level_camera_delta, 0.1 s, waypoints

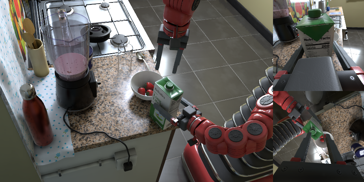R 132 544 595, -1 100 1, -98 -1 21, 42. L 163 729 615, -57 20 80, 81 0 58, 80. Camera 846, 5 74 67, 100 -7 0

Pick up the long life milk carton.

R499499500500504500500 L498502503500499500500
